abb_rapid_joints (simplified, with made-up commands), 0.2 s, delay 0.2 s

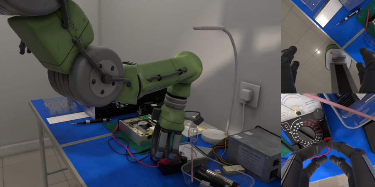R joints 26 -34 57 68 144 123 -91, 339 -287 63, -8 17 -98, -92 -40 0, 1, tips 19 -10 147, 18 7 143, -18 10 146, -18 -10 147. L joints -1 -15 96 35 113 155 -156, 497 192 313, 0 0 -100, 0 -100 0, 126, tips 18 74 147, 18 -74 147, -18 -74 147, -18 74 147. Torso joints 734. Camera -285 -394 428, 93 25 -28, 27 -96 2
T_ROB_R: MoveAbsJ [25.7,-34.3,57.4,67.7,144.4,123.3,-91.3], v10, fine, tool0;
T_ROB_R: g_MoveTo 0.9;
T_ROB_R: Set_thumb [18.5,-10.2,146.6];
T_ROB_R: Set_index [18.4,6.7,143.2];
T_ROB_R: Set_middle [-18.4,10.1,146.3];
T_ROB_R: Set_ring [-18.4,-9.9,146.9];
T_ROB_L: MoveAbsJ [-1.0,-15.5,95.8,35.2,113.5,155.5,-155.5], v10, fine, tool0;
T_ROB_L: g_MoveTo 126.1;
T_ROB_L: Set_thumb [18.4,74.0,146.6];
T_ROB_L: Set_index [18.4,-74.1,146.5];
T_ROB_L: Set_middle [-18.4,-74.1,146.5];
T_ROB_L: Set_ring [-18.4,74.1,146.5];
Set_torso [733.9];

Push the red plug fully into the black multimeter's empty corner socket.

T_ROB_R: MoveAbsJ [26.1,-32.7,54.4,66.0,146.6,120.3,-90.5], v60, fine, tool0;
T_ROB_R: g_MoveTo 10.6;
T_ROB_R: Set_thumb [18.7,-10.4,146.5];
T_ROB_R: Set_index [18.4,16.2,150.4];
T_ROB_R: Set_middle [-18.4,10.3,146.3];
T_ROB_R: Set_ring [-18.4,-9.8,146.9];
T_ROB_L: MoveAbsJ [-1.1,-14.8,95.7,34.7,113.2,155.6,-155.5], v20, fine, tool0;
Set_torso [732.5];
